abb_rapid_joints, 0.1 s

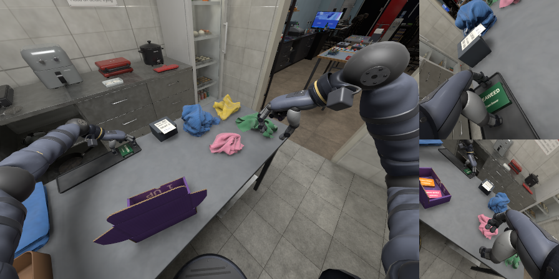R joints 61 54 -23 124 89 -99 14, 432 -214 1146, 0 0 -100, 71 71 0, 41, tips 15 19 124, 23 75 125, 6 75 125, -10 41 66, -21 39 59. L joints 71 44 -80 38 120 -61 -71, 659 409 863, 0 1 -100, -63 78 0, 76, tips 15 -1 124, 24 -92 126, 6 -92 125, -10 -40 66, -21 -39 60. Torso joints 703. Base. Camera 132 -5 1418, 72 -5 -70, -7 -100 0
T_ROB_R: MoveAbsJ [61.1,54.1,-23.5,123.8,88.7,-98.5,13.5], vmax, fine, tool0;
T_ROB_R: g_MoveTo 40.9;
T_ROB_R: Set_thumb [14.8,19.1,123.9];
T_ROB_R: Set_index [23.3,75.2,125.2];
T_ROB_R: Set_middle [6.4,74.9,125.0];
T_ROB_R: Set_ring [-9.7,40.6,66.0];
T_ROB_R: Set_little [-21.4,38.7,59.5];
T_ROB_L: MoveAbsJ [71.4,44.5,-80.1,38.0,119.7,-61.2,-71.2], vmax, fine, tool0;
T_ROB_L: g_MoveTo 75.7;
T_ROB_L: Set_thumb [15.1,-1.2,124.4];
T_ROB_L: Set_index [24.0,-92.0,125.5];
T_ROB_L: Set_middle [6.5,-91.9,125.2];
T_ROB_L: Set_ring [-9.7,-40.0,65.8];
T_ROB_L: Set_little [-21.4,-38.8,59.6];
Set_torso [703.3];
Set_base [0.0,0.0,0.0];

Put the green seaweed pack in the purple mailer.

T_ROB_R: g_MoveTo 41.1;
T_ROB_R: Set_thumb [15.4,19.7,124.0];
T_ROB_R: Set_index [23.3,75.6,125.1];
T_ROB_R: Set_middle [6.4,75.1,125.1];
T_ROB_R: Set_ring [-9.7,40.8,65.7];
T_ROB_R: Set_little [-21.2,38.7,59.5];
T_ROB_L: MoveAbsJ [71.4,44.0,-79.9,36.9,119.9,-61.9,-72.3], vmax, fine, tool0;
T_ROB_L: g_MoveTo 71.4;
T_ROB_L: Set_thumb [15.1,-5.2,124.4];
T_ROB_L: Set_index [24.0,-88.0,125.5];
T_ROB_L: Set_middle [6.5,-87.9,125.2];
T_ROB_L: Set_ring [-9.7,-40.0,65.9];
T_ROB_L: Set_little [-21.2,-38.9,59.4];
